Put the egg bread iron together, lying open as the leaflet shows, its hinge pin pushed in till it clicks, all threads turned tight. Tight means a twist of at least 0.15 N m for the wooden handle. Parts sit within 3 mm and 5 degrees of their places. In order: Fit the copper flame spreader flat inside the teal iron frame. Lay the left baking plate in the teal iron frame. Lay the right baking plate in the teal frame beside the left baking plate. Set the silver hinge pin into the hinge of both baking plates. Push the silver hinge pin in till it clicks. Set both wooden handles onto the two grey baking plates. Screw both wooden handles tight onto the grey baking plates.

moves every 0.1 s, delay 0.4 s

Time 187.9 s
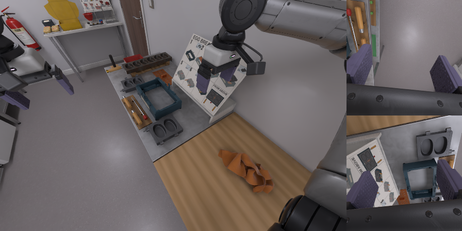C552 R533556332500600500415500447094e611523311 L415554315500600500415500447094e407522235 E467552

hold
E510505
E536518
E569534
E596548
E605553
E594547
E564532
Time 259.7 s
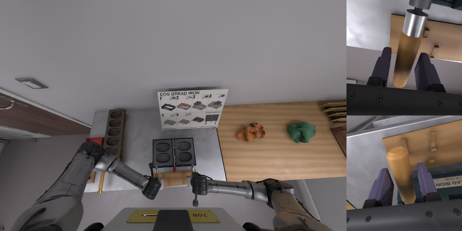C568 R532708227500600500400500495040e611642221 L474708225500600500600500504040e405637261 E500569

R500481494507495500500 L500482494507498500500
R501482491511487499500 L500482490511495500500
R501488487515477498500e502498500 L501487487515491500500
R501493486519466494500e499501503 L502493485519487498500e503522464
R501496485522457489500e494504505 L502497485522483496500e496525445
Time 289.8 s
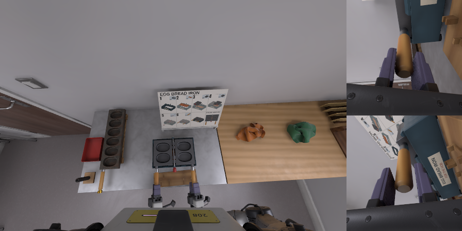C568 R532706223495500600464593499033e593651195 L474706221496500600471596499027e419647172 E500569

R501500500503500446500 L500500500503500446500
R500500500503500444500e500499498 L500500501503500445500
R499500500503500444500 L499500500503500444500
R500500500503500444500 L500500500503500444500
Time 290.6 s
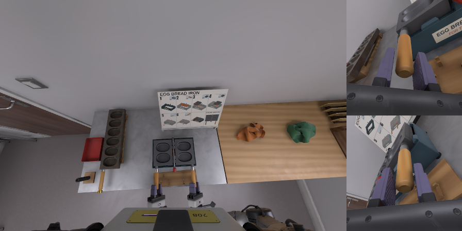C568 R532706223496500600574568503031e593651194 L474706221496500600578562503031e417649178 E500569

R500500500503500444500 L500500500503500444500
R499500500503500444500 L500500501503500444500
R500500500503500444500e500499497 L500500500502500444500
R500500499503500444500 L500500499502500444500
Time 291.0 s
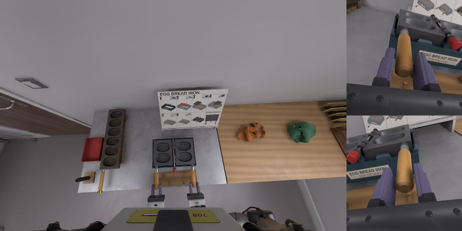C568 R532706224496500600600492504031e593650192 L474706221496500600599485504031e416650181 E500569

R500500501503500445500 L500500500503500445500
R500500500503500447500 L500500501503500447500
R500500500502499450469 L500500500503500450469
R500500500501500462500e501499499 L500500500502500462500
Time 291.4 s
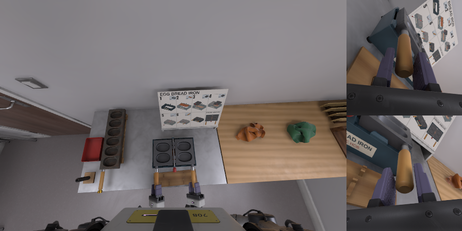C568 R532706223496500600561421503031e593650190 L474706221496500600555417502031e415651184 E500569

R500500500501500475500 L500500500501500475500
R500500500501500488500 L500500500500500488500
L500500500500500496500
hold
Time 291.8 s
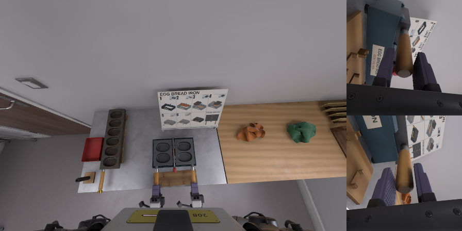C568 R532706224496500600487401500031e593649187 L474706221496500600480402499031e415652186 E500569

R500499499500500500500
hold
hold
R500500499500500512500 L500500500499500512500
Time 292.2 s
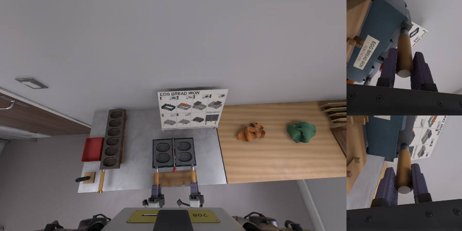C568 R532706224496500600464407499024e593649187 L474706221496500600458409498024e415652187 E500569

R500500499499500525500 L500500500499500525500
R500500499498500539500 L500500500498500539500e500500499
R500500499498500550500 L500500500497500550500
R500500499497500555500 L500500500497500555500
R500500499497500556500 L500500500497500556500
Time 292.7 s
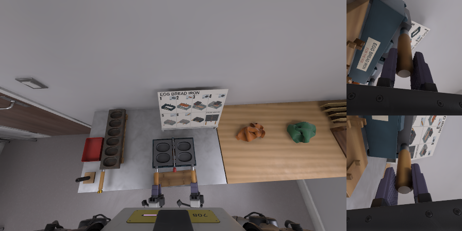C568 R532706224496500600475403499024e593649187 L474706221496500600469405499024e415652186 E500569

R500500499497500556500e500502507 L500500500497500556500
R500500499497500556500 L500500500497500556500
R500500499497500556500 L500500500497500556500e501499496
R500500499497500556500 L500500499497499556500
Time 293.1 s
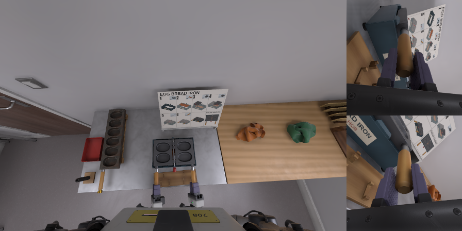C568 R532706224496500600547412502024e593650189 L474706221496500600540409502024e415651185 E500569

R500500499497500556500 L500500499497499556500
R500500499497500556500 L500500499497500556500
R500500499497500556500e500501506 L500500499497500556500
R500500499497500556500 L500500499497500557500
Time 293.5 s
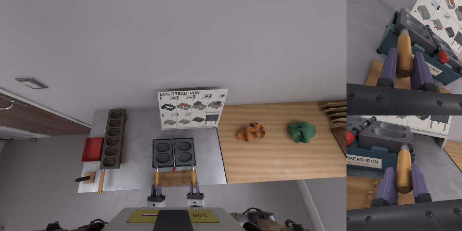C568 R532706224496500600597475504024e593650191 L474706221496500600595468504024e416651182 E500569

R500500499497500557500 L500500499497500557500e501498494
R499500499497500557500 L500500499497500557500
R499500499497500557500 L500500500497500557500
R500500499497500556500e500501505 L500500500497500556500
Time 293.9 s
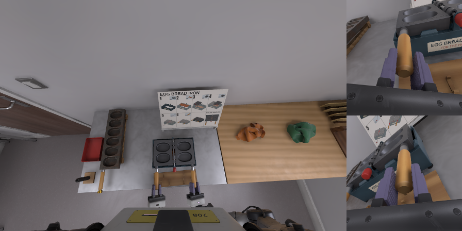C568 R532706224496500600584554503024e593651193 L474706221496500600588548504025e416650179 E500569

R500500500497500549500 L500500500497500549500
R500500500498500539500 L499500500498500539500
R500500500499500528500 L499500499499500528500
R500500500499500519500 L500499499499500519500
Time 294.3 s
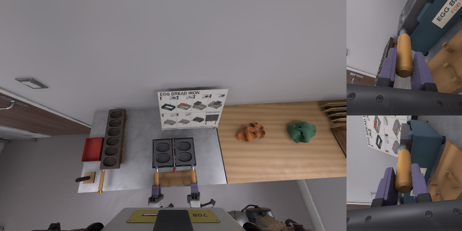C568 R532706224496500600527596501024e593651194 L474706221496500600533594501025e417649176 E500569

R500499500499500511500 L501500499499500511500
R500499500499500507500 L500500500500500507500
R500500500500500504500
R500500500
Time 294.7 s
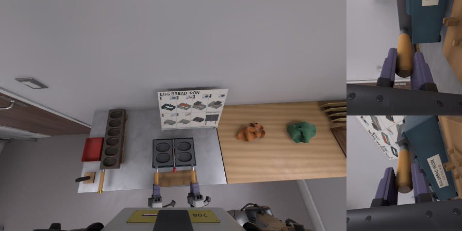C568 R532706223496500600466594499025e592651196 L474706221496500600472596499025e418648173 E500569

hold
hold
R500499500500500501510 L500500500500500501510
R500499500500500501509 L500500500500500501509
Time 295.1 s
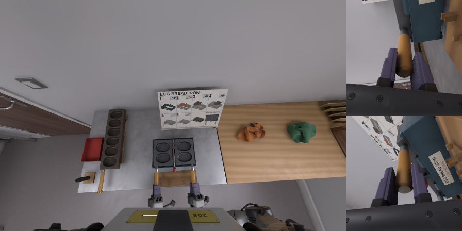C568 R532706223496500600459591498024e593651196 L474706221496500600465594499024e419647173 E500569

hold
hold
hold
hold
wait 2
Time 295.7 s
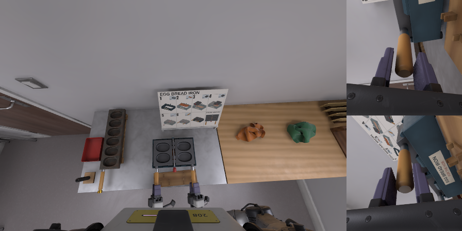C568 R532706223496500600458591498028e593651196 L474706221496500600464593499034e419647173 E500569

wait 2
L500500500500500492497
L500500500501500483500
L500500500502500471500e497502508
L500500500502500460500
L500500500502500453500
L500500500502500450500
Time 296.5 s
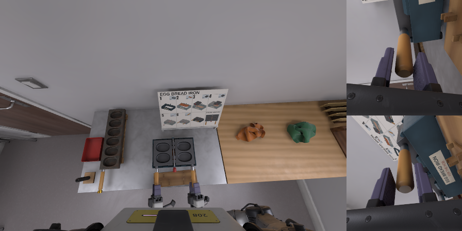C568 R532706223496500600458591498033e593651196 L474706221496500600468595499033e418647173 E500569

L500500500503500449500
L499500500503500449500
L500500500503500449500
L500500501502500450500
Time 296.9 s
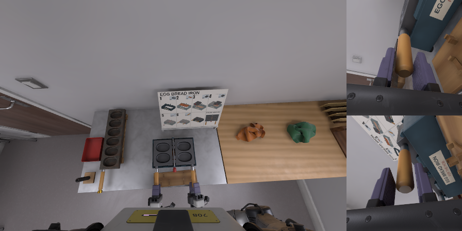C568 R532706223496500600458591498033e593651196 L474706221496500600522598501030e417648176 E500569

L500500500502500451500e498503509
L500499500502499455470
L500500500502499465500
L500500500502500477500
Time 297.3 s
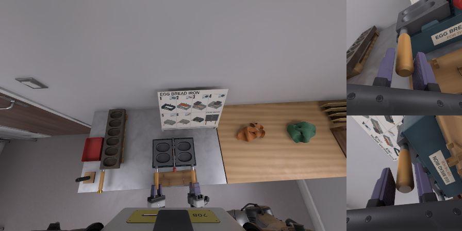C568 R532706223496500600458591498033e593651196 L474706221496500600583555503030e417649179 E500569

L500500500501500489500
hold
L500500500
hold
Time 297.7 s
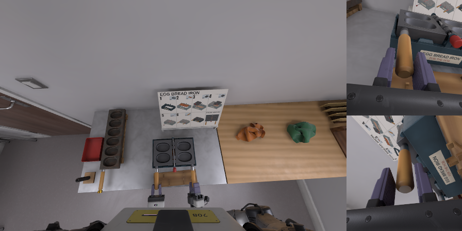C568 R532706223496500600458591498033e593651196 L474706221495500600600494505030e416650181 E500569

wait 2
L500500500499500510500
L500500500499500523500
L500500500498500537500
L500500500497500546500
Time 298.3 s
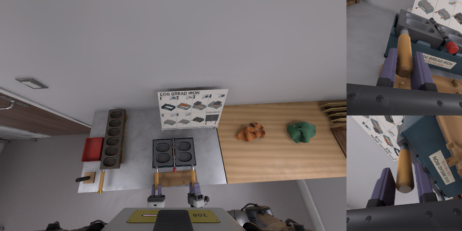C568 R532706223496500600458591498033e593651196 L474706221496500600599485504024e416650182 E500569

L500500500497500551500
L500500500497500552500e501499496
L500500500497500553500
L500500500498500553500
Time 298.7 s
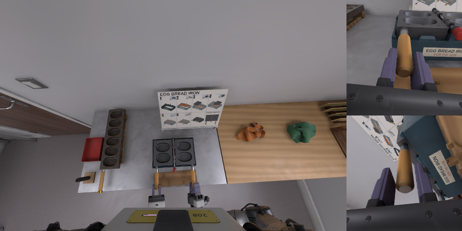C568 R532706223496500600458591498033e593651196 L474706221496500600597524504025e416650180 E500569

L500500500498500552500
L500500500497500551500
L500500500497500544500
L500500500498500536500
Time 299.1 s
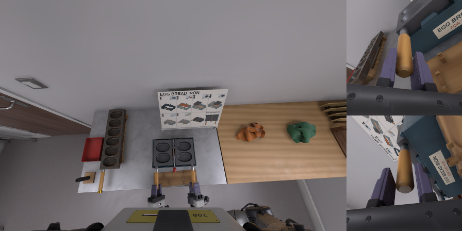C568 R532706223496500600458591498033e593651196 L474706221496500600553584502025e417649178 E500569

L500500500499500526500
L499499500499500518500
L500499500499500510500
L500500500500500506500
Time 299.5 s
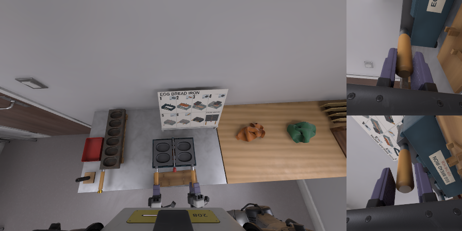C568 R532706223496500600458591498033e593651196 L474706221496500600489599499025e418648174 E500569

hold
L500500500500500502500
hold
hold
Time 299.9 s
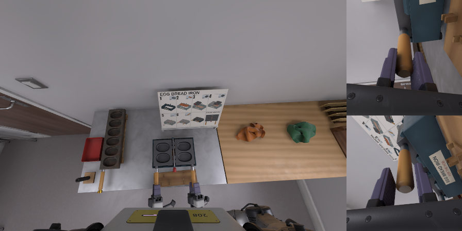C568 R532706223496500600458591498033e593651196 L474706221496500600466594498025e418647173 E500569

L500499500500500501510
L500499500500500501509
hold
hold
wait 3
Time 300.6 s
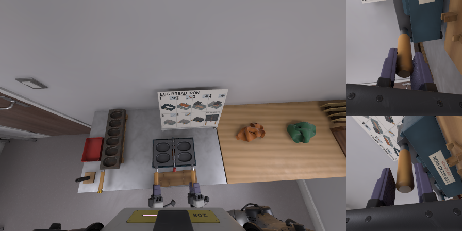C568 R532706223496500600458591498033e593651196 L474706221496500600465594498024e419647173 E500569

hold
R500500500500500493497
R500500500501500485500
R500500500502500473500
R499500500502500463500e500500501
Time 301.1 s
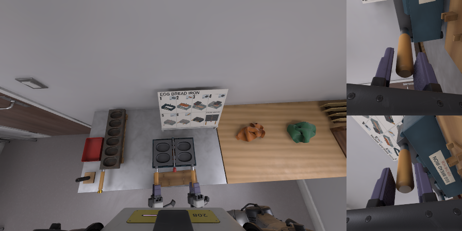C568 R532706223496500600458591498033e593651196 L474706221496500600464593499033e419647173 E500569

R500500500502500457500
R500500501502500455500
R500500500502500453500
R500500500503500453500
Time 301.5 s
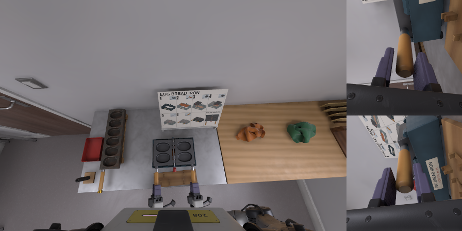C568 R532706223496500600486599499030e593651195 L474706221496500600464593498033e419647173 E500569

R500500499503499455500e500500499
R500500500502500459470
R500500501501500469500
R500500500501500479500
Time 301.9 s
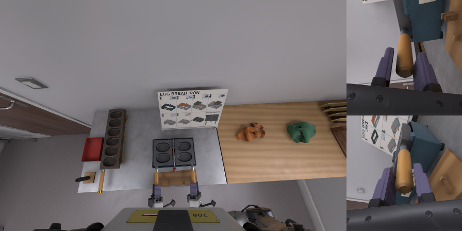C568 R532706224496500600551586502030e593651194 L474706221496500600464593498033e419647173 E500569

R500500499501500489500
hold
hold
hold
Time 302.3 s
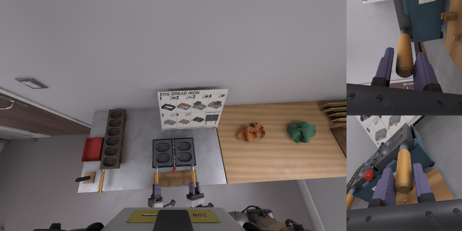C568 R532706224496501600588548503025e593651193 L474706221496500600464593498033e419647173 E500569

hold
R500500500499500510500
R500500500499500521500
R500500500499500534500
R500500500498500543500e500501505
R500500500497500547500
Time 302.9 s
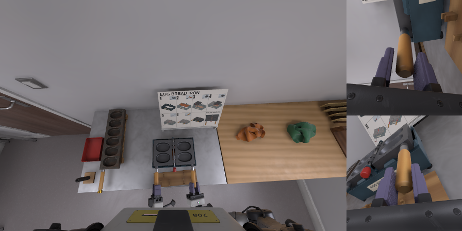C568 R532706224496500600591542504024e593651193 L474706221496500600464593499033e419647173 E500569

R500500500497500548500
R500500500497500548500
R500500500498500547500
R500500500498500541500e499501505
